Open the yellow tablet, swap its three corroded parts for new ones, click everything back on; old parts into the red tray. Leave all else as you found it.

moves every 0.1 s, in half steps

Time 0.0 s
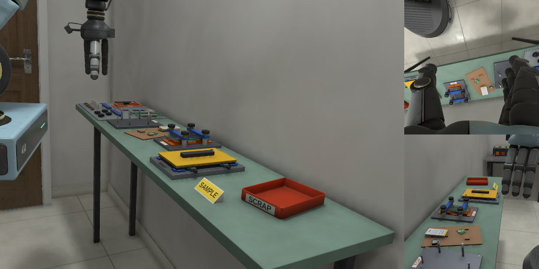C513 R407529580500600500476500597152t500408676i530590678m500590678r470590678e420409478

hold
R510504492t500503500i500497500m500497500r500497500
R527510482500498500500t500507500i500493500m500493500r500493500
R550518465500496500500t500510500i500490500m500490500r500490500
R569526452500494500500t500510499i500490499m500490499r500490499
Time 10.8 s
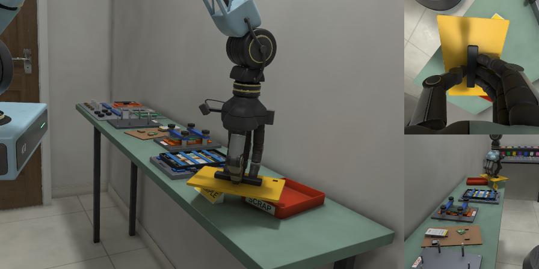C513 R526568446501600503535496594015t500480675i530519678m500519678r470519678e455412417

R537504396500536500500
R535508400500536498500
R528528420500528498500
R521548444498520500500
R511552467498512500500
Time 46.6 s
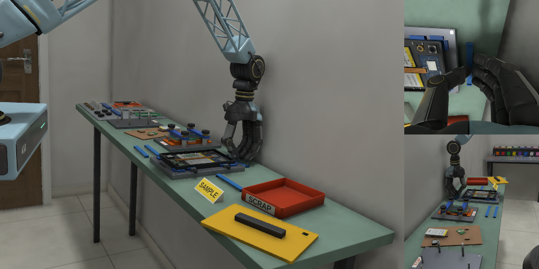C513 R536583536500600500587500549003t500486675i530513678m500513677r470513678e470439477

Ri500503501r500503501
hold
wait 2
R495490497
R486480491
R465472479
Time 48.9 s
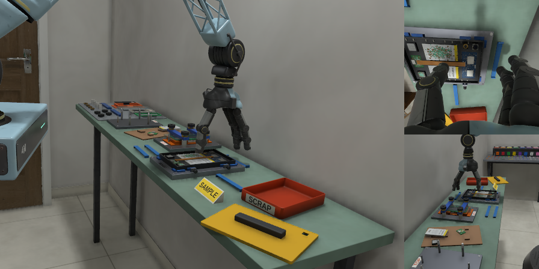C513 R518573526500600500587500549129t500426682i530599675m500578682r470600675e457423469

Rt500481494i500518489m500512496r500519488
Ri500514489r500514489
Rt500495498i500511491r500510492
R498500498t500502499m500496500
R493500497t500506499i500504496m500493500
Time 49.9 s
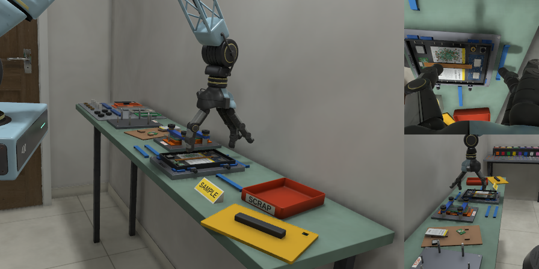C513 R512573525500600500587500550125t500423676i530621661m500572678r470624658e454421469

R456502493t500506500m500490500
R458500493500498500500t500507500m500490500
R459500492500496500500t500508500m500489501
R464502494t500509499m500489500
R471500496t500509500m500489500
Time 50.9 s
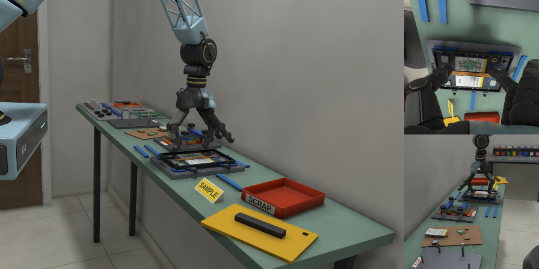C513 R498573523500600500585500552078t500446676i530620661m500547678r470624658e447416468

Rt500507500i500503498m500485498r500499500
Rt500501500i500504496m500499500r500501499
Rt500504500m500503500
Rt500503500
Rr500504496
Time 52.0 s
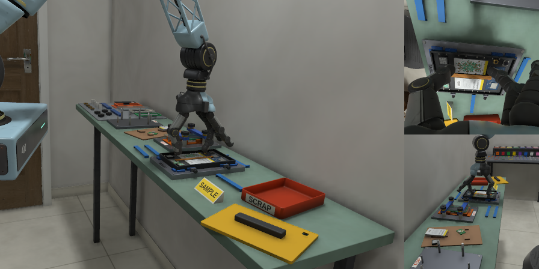C513 R498577523500600500585500553072t500451676i530624657m500546678r470622660e449418469

hold
hold
hold
R500500500t500503500m500497501r500503497
Rt500505500m500495501
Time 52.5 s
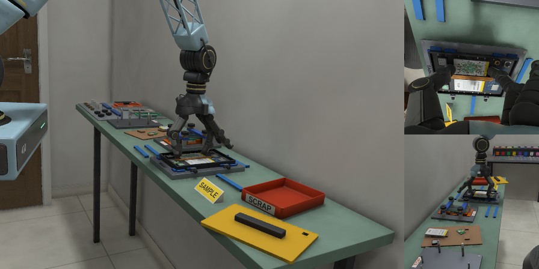C513 R498578523500600500585500553070t500452676i530624657m500545678r470621660e449418470

Rt500505500m500495500
Rt500505500m500495500
Rt500505500m500494500
Rt500505500
Rt500505500m500499500
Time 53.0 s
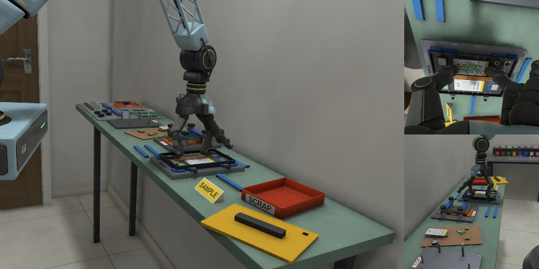C513 R498578523500600500585500553059t500458676i530624657m500540679r470621660e449418470

Rt500506499
Rt500506499
Rt500505500
Rt500505499i500499501m500490498r500503497
Rt500516496i500495504m500473493r500500499
Rt500527491i500493506m500458485r500497503
Rt500530490i500492506m500454482r500494504
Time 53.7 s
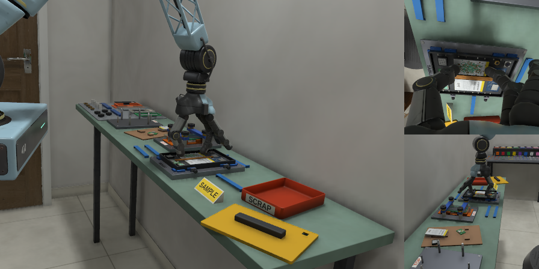C513 R498578523500600500585500552056t500461676i530620660m500541678r470617663e449418470

Ri500492506r500494504
Ri500492506r500493505
Ri500492505r500492505
Ri500492505r500492505
Ri500492505r500493504
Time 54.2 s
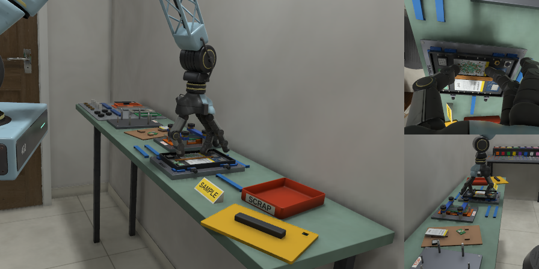C513 R498578523500600500585500552056t500461676i530608669m500541678r470606671e449418470

Ri500492505r500493504
R500498500i500492504
R500494500i500492504r500496502
R500488500
R500484500
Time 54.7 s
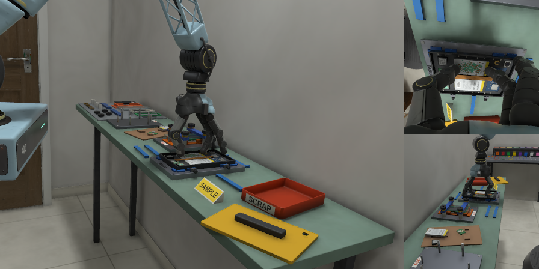C513 R498578523500600500585500552056t500461676i530597675m500541678r470599675e449418469

R500480500i500498501r500497501
R500480500
R500482500
Rr500498501
hold
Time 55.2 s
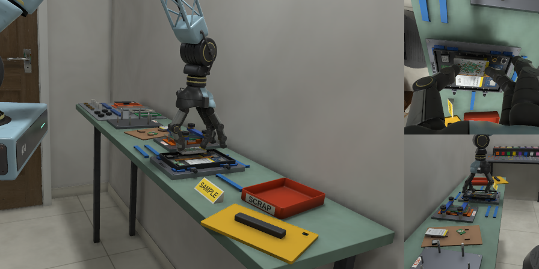C513 R498573523500600500585500553056t500461676i530595676m500541678r470596676e447416468

hold
R512496487500510502500
R522492477500520500500
R523492474500530500500
R520496477500534500500
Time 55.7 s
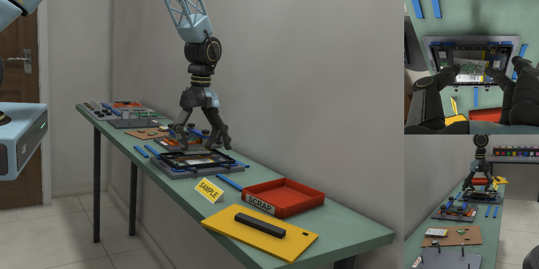C513 R501572520500600500591500541056t500461676i530595676m500541678r470595677e447416467

R521498475500536500500
R525500472500536500500
R525500472500538500500
R525500472500538500500e507502494
R523500473500536500500
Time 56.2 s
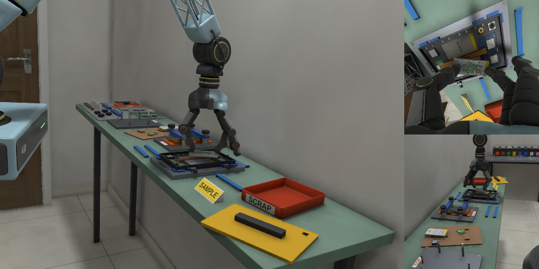C513 R507572513500600500600500507056t500461676i530595676m500541678r470594677e448416466

R523498473500536500500
R527498472500536500500
R530500467500538500500
R529500465500538498500
R528498469500536498500
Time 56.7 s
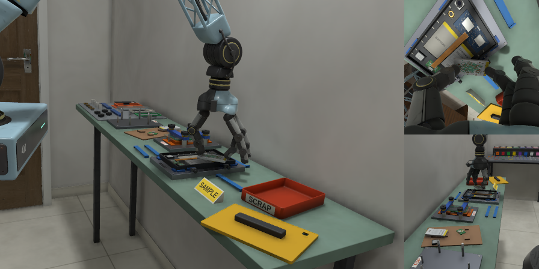C513 R514572504500600500596500473056t500461676i530595676m500541678r470594677e449416465

R527498472500534500500
R528500469500534500500
R527500472500534500500
R523500474500536500500
R523500473498536500500
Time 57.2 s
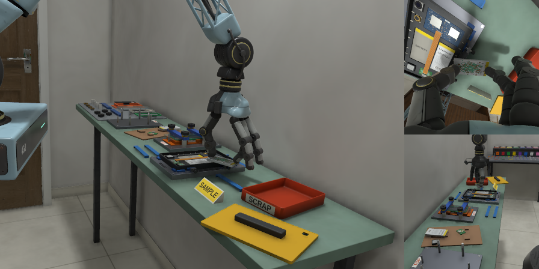C513 R521572497500600500582500443056t500461676i530595676m500541678r470594677e450417465

R525500472498536500500
R527498472500536498500
R527500472500536498500
R525500472500536500500
R527500472500538500500
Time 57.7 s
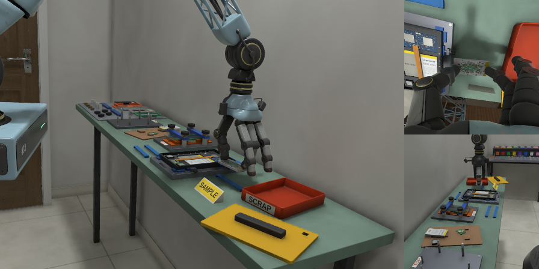C513 R528572489500600500559500419056t500461676i530595676m500541678r470594677e452419466

R526498470500538500500
R526498470500536498500
R528500469500536498500
R526502470500536500500
R526500470500538500500
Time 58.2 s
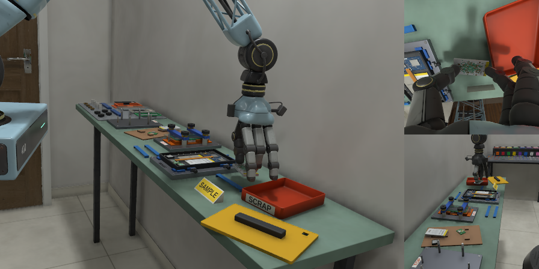C513 R535572481500600500528500404056t500461676i530595676m500541678r470594677e455421467

R526500470500536500500
R527500472500536500500
R527500472500536500500
R527500472500538498500
R527498472500538498500
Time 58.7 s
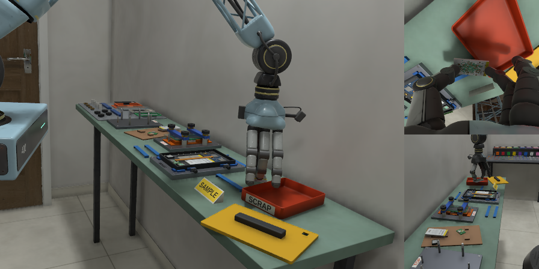C513 R542572473500600500493500400056t500461676i530595676m500541678r470594677e458423468

R527500472500536500500
R526502470500536500500
R526500470500536500500
R526498470500536500500
R524500470500536500500
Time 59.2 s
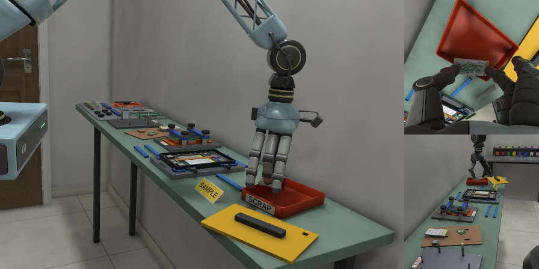C513 R549572466500600500460500408056t500461676i530595676m500541678r470594677e462427469

R527502472500538498500
R527500472500538498500
R525500472500536500500
R523502474500532500500
R520500479500526500500
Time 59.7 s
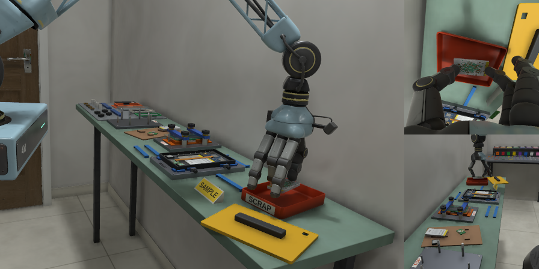C513 R555573459500600500434500425056t500461676i530595676m500541678r470594677e466431471

R510500488500514500500
hold
hold
hold
hold
R496512499500506500500
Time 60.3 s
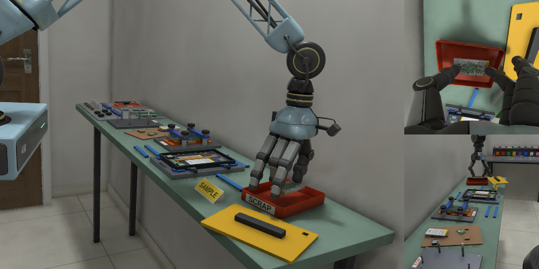C513 R557573457500600500427500431056t500461676i530595676m500541678r470594677e467432471

R491524498500510500500
R493534497
R496534499
R498530498
R500522500m500455483
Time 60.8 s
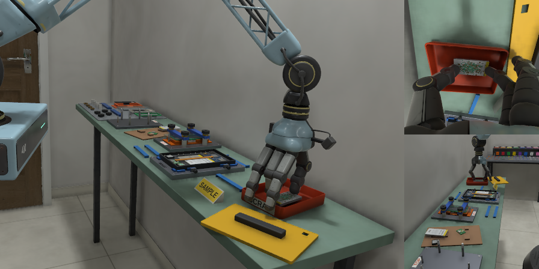C513 R555581456500600500424500434056t500461676i530595676m500541678r470594677e469435472

Rt500521494i500507496m500465489r500508496
Rt500505498i500517491m500486497r500517491
Rt500494500i500522487m500502500r500528482
Rt500492500i500519487m500504500
Rt500493500i500514489m500506500r500511491
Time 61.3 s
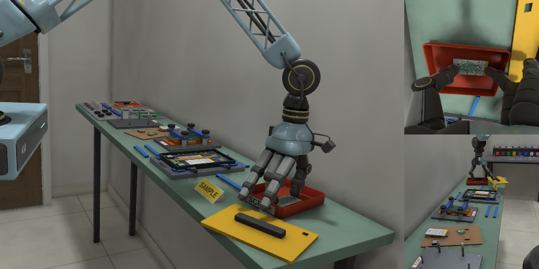C513 R555582456500600500424500434058t500458676i530614666m500540678r470617664e470436472

Rt500496500m500504500r500504496
Rt500499500m500501500r500504496
hold
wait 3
R500482500
R498466500t500498500m500502500
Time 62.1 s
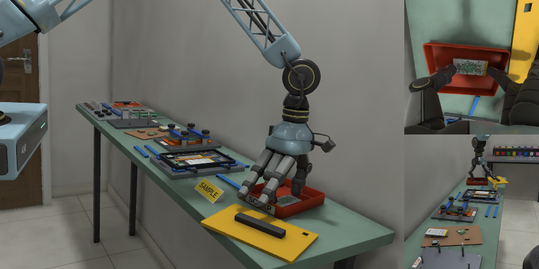C513 R555582456500600500424500434067t500454676i530625657m500544678r470621660e470435472

R494462510500490500500
R488474519500480500500t500498500
R484484530500470500500r500505496
R479490535500464500500
R479496535500462500500r500502498
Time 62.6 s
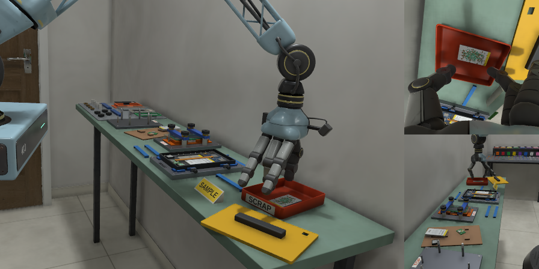C513 R553575461500600500436500423070t500452676i530625657m500546678r470624658e464430471

R483496532500462500500
R483498532500462500500
R483496534500464500500
R481496535500464500500
R479494535500462500500
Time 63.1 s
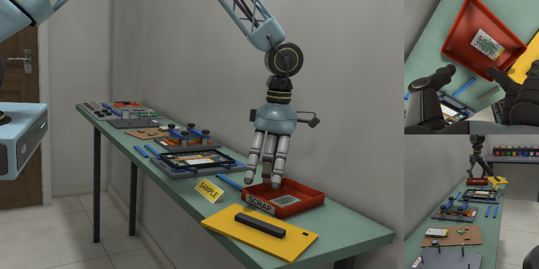C513 R548573471501600500470500405071t500452676i530625657m500546678r470624657e461427471

R479496535500462502500
R481498535500462502500
R481498535500462500500
R479496535500462500500
R479494535500462500500
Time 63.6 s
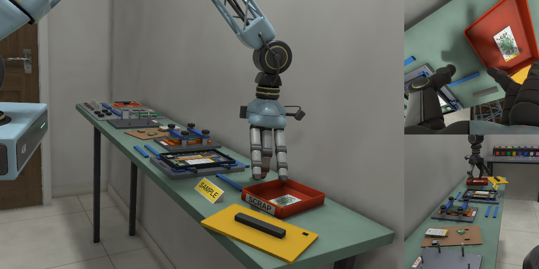C513 R542573481500600500506500400071t500452676i530625657m500546678r470624657e458424470

R481496535500464500500
R481496535500464500500
R481496535500462500500
R481496535500462500500
R479496535500462502500
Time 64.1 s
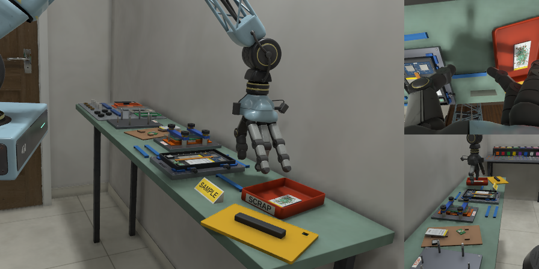C513 R537572490500600500540499408071t500452676i530625657m500546678r470624657e456423470

R479496537500462502500
R481496535500462500500
R481496535500464500500
R479496535500464500500
R481496535500462500500
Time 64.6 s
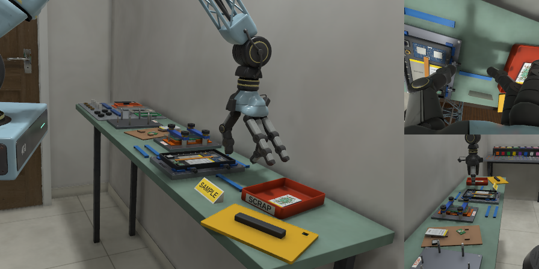C513 R532570500500600500569499428071t500452676i530625657m500546678r470624657e454421470

R479496535500462500500
R481496535500462500500
R479496535500462502500
R481496535500464502500
R481496535500464500500
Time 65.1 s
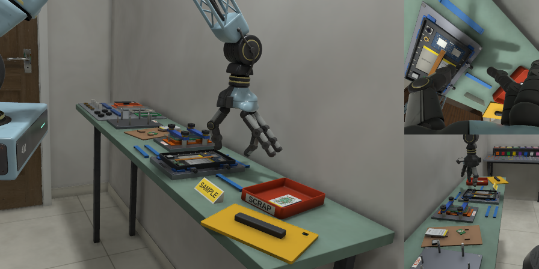C513 R527569509500600499590500456071t500452676i530625657m500546678r470624657e453421470

R481496535500462500500
R481496535500462500500
R481496535502462500500e503500493
R481496535500462500500e503500493
R481494535500462500500e502500500
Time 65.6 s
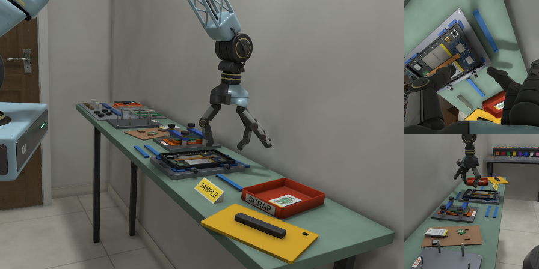C513 R522569519500600499600499491071t500452676i530625657m500546678r470624657e453421470

R481496537500464500500
R479496535500464502500
R479496535500462502500
R481496535500462500500
R481496535500462500500
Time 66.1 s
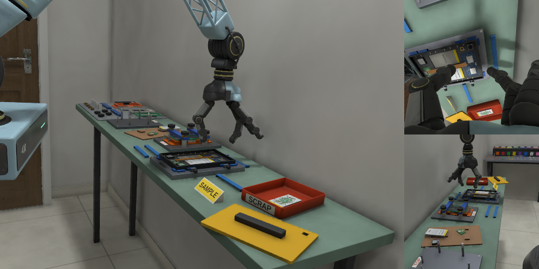C513 R518567527500600499597500522071t500452676i530625657m500546678r470624657e453421471

R479496535500462500500
R481496533500464500500
R481496535502464500500
R483496534502462500500
R484498530500462500500
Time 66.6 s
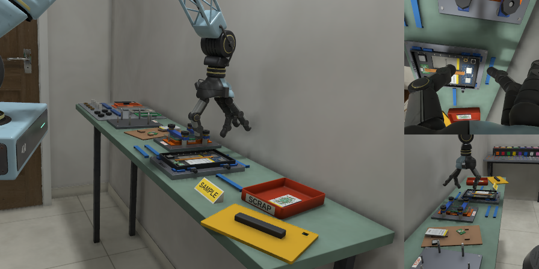C513 R512566537501600500584499554071t500452676i530625657m500546678r470624657e453422472

R482498531500462500500
R479496535500462502500
R478494542500464502500
R480496541500464500500
R482498539500462500500
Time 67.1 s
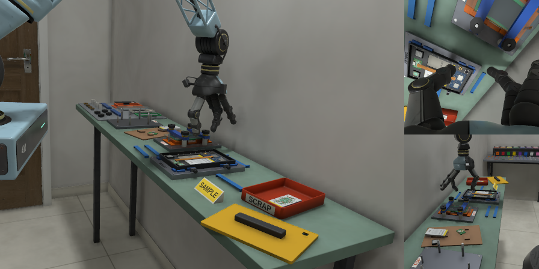C513 R507565548500600500557500582071t500452676i530625657m500546678r470624657e455424474

R483498534500462500500
R484498532500462500500
R483498534500462500500
R481498537500464500500
R482500539500464500500
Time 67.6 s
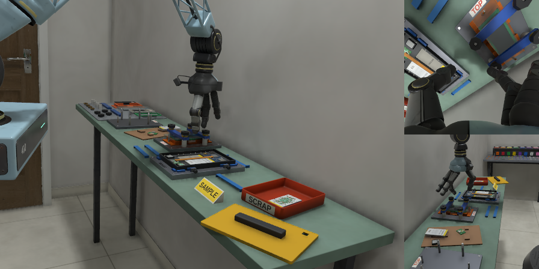C513 R503565556500600500528500596071t500452676i530625657m500546678r470624657e457427477

R481500537500462500500
R483500536502462500500
R483498536502462500500
R481500537500462500500
R480502539500464500500
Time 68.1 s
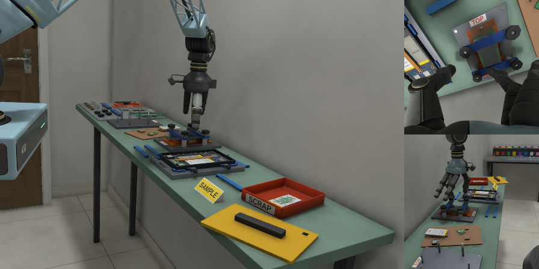C513 R498565567500600500489500599071t500452676i530625657m500546678r470624657e459431480

R482500539500464500500
R484500532500462500500
R484500532500462500500
R483500534500462500500
R481500537500462500500
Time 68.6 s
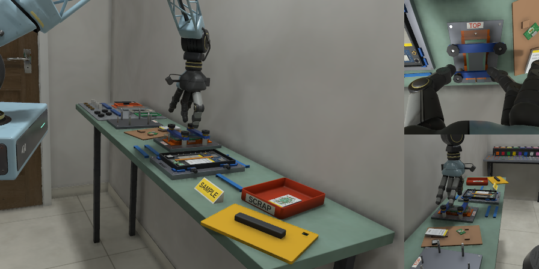C513 R494565576500600500459500591071t500452676i530625657m500546678r470624657e461435484

R483500536500462500500
R481500537502462502500
R483500536502464500500
R483500534500464500500
R483500536500462500500
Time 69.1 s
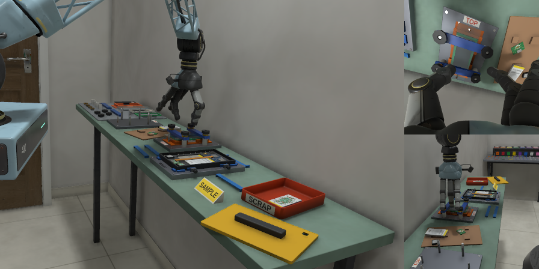C513 R489565587500600500428500569071t500452676i530625657m500546678r470624657e463441489

R481502537500462500500
R483500536500462500500
R481500535500462500500
R483500534502464500500
R484500532502464500500e511526514
